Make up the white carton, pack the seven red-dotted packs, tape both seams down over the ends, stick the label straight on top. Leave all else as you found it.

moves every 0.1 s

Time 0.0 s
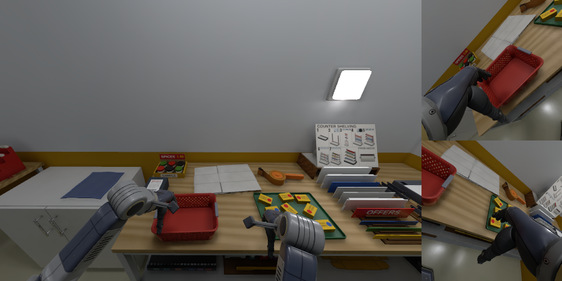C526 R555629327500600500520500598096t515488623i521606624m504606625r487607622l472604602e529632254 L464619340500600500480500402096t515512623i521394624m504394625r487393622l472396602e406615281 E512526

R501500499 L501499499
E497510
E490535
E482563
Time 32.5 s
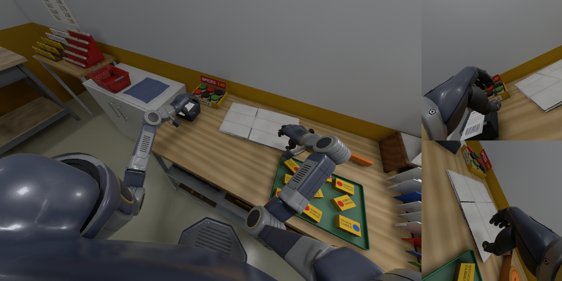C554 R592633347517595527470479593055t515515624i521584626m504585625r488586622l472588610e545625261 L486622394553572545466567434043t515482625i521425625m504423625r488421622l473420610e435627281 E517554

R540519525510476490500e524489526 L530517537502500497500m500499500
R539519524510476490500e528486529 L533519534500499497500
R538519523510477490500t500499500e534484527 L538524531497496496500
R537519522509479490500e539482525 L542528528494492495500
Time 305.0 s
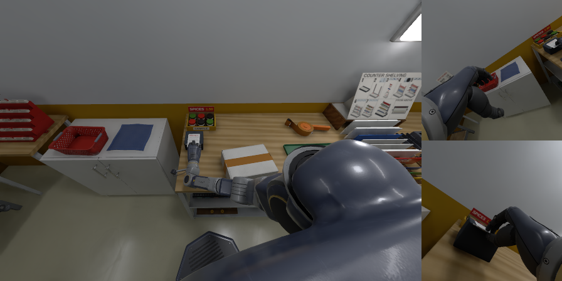C551 R477676385500554584500416554000t515541624i523556625m507556626r490540565l479539559e536628298 L380596264494593537515537408078t515500624i521407625m504407625r487406622l473408608e419612178 E471551

Rt501511496i499495498r500500497l501500497
Rm499492496r500500497l501500497
Ri499494498r500500497
Rt501509497r500500497l500500498
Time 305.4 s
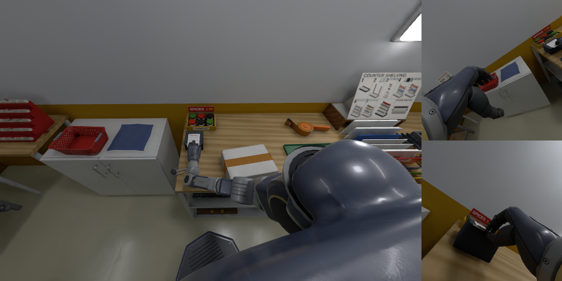C551 R477676385500554584500416554000t515543624i523556625m506556626r490540561l479539555e536628298 L380596264494593537515537408078t515500624i521407625m504407625r487406622l473408608e419612178 E471551

Rr500500497l500500498
hold
R502497499r500501498l500501498
R502489497
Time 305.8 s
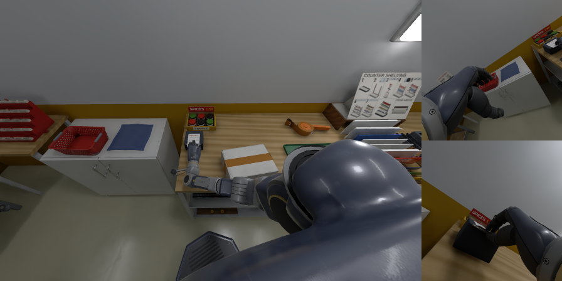C551 R477675385500554584500416554000t515543624i524555625m506556626r491540558l479539553e536628298 L380596264494593537515537408078t515500624i521407625m504407625r487406622l473408608e419612178 E471551

R502483495
R501478493r499501499l500501499
R501474493
R502472493
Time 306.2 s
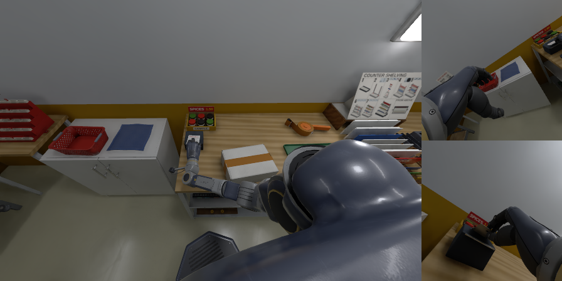C551 R477666383500555584500416555000t515543624i523555625m506554625r490541557l478541551e542630293 L380596263494593537515537408078t515500624i521407625m504407625r487406622l473408608e419612178 E471551

R502471493m500495498r500502499l500501499
R501471492
R501475493
R501481495
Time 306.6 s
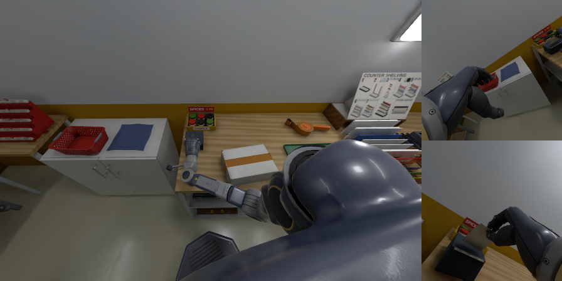C551 R477654380500555584500416555000t515543624i523555625m506554625r490543556l478542550e546632286 L380596263494593537515537408078t515500624i521407625m504407625r487406622l473408608e419612178 E471551

R502488497
hold
hold
hold
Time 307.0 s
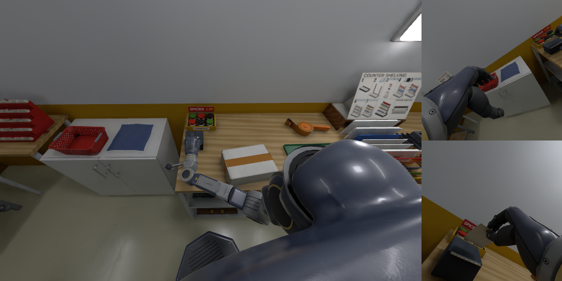C551 R478651379500554584500416554000t515543624i523555625m506554625r490543556l478542550e547633285 L380596264494593537515537408078t515500624i521407625m504407625r487406622l473408608e419612178 E471551

hold
B500500499
B502499492
B505499479
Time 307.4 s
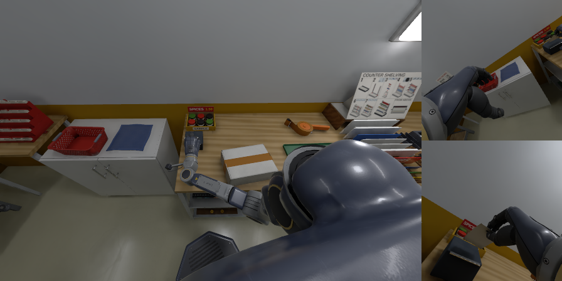C551 R477651379500554584500416554000t515543624i523555625m506554625r490543556l478542550e547633286 L380596264494593537515537408078t515500624i521407625m504407625r487406622l473408608e419612178 E471551

B509498464
B512497452
R501501502 B515496442
B517495434
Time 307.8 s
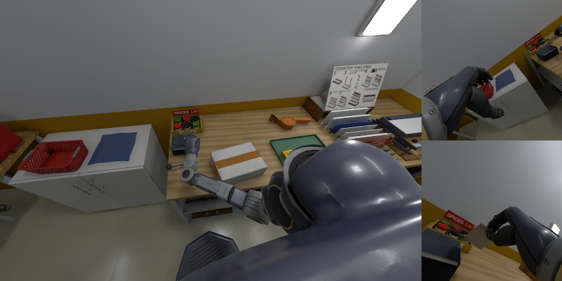C551 R478651379500554584500416554000t515543624i523555625m506554625r490543556l478542550e547633286 L380596264494593537515537408078t515500624i521407625m504407625r487406622l473408608e419612178 E471551

B518494430
B517495430
B516495433
B515496439
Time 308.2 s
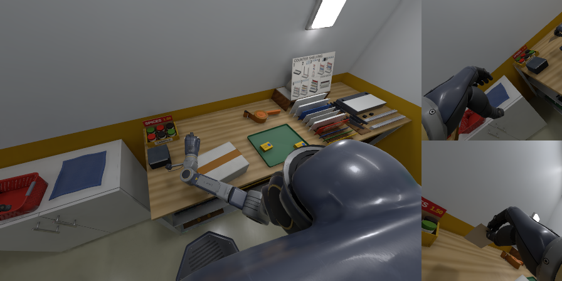C551 R478651379500554584500416554000t515543624i523555625m506554625r490543556l478542550e547633285 L380596263494593537515537408078t515500624i521407625m504407625r487406622l473408608e419612177 E471551

B513496448
B510497460
B506498473
B503500488
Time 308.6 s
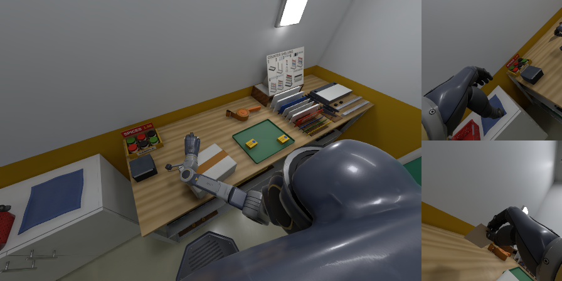C551 R477651378500554584500416554000t515543624i523555625m506554625r490543556l478542550e547633284 L380596263494593536515537408078t515500624i521407625m504407625r487406622l473408608e419612177 E471551

hold
Ri499494497m500496498
hold
hold
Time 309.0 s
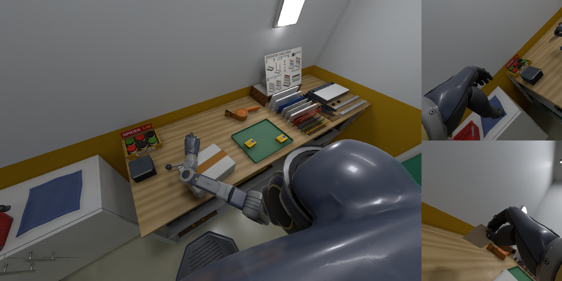C551 R477651379500554584500416554000t515543624i524554624m507554625r490543556l478542550e547633286 L380596263494593537515537408078t515500624i521407625m504407625r487406622l473408608e419612178 E471551

hold
hold
hold
hold
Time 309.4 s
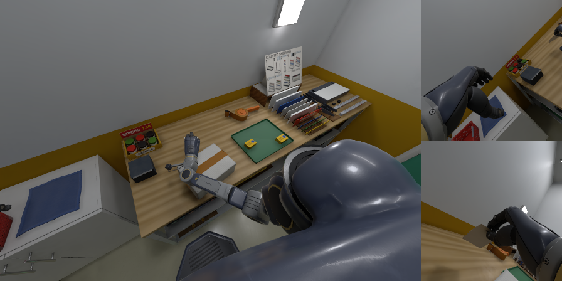C551 R477651379500554584500416554000t515543624i524554624m507554625r490543556l478542550e547632285 L380596263494593537515537408078t515500624i521407625m504407625r487406622l473408608e418612177 E471551

R506494492499495499500 L518510513498505501500t500496500i500505500m500502500r500502500l500503501e501513518
R511489486498491499500 L534520528495509502500t500488500i500513500m500511500r500511500l500512501e503526537
R514487485498490499500 L540523533494510502500t500487500i500514500m500512500r500512500l499512500e506528543
R514486485499489498500 L540523532494510501500t500488500i500513500m500512500r500512500l499508499e510524540
